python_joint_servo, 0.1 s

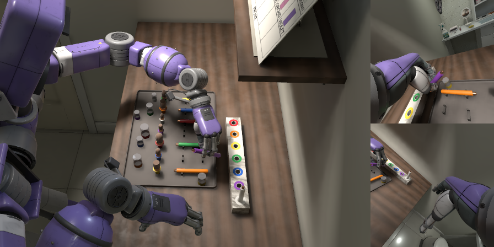R joints 130 83 -70 128 -97 87 -134, 430 -300 262, 0 0 -100, 100 -1 0, 96, tips 15 -12 123, 21 106 124, 4 106 125, -13 107 122. L joints 102 35 -74 84 110 -49 -34, 565 -4 102, -4 -32 -95, -32 90 -29, 8, tips 15 -33 124, 24 -55 125, 6 -57 124, -10 -42 56. Torso joints 395. Base. Camera 422 -679 1055, 8 64 -77, 99 -14 -1
right.servo_j([2.263, 1.441, -1.229, 2.240, -1.690, 1.523, -2.347])
right.gripper.move(0.096)
right.move_thumb(0.015, -0.012, 0.123)
right.move_index(0.021, 0.106, 0.124)
right.move_middle(0.004, 0.106, 0.125)
right.move_ring(-0.013, 0.107, 0.122)
left.servo_j([1.775, 0.604, -1.299, 1.462, 1.912, -0.861, -0.591])
left.gripper.move(0.008)
left.move_thumb(0.015, -0.033, 0.124)
left.move_index(0.024, -0.055, 0.125)
left.move_middle(0.006, -0.057, 0.124)
left.move_ring(-0.010, -0.042, 0.056)
torso.move(0.395)
base.move(0.000, 0.000, 0.000)

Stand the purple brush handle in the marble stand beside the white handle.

left.servo_j([1.759, 0.587, -1.278, 1.420, 1.950, -0.837, -0.493])
left.gripper.move(0.000)
left.move_thumb(0.016, -0.045, 0.120)
left.move_index(0.022, -0.048, 0.123)
left.move_middle(0.006, -0.052, 0.122)
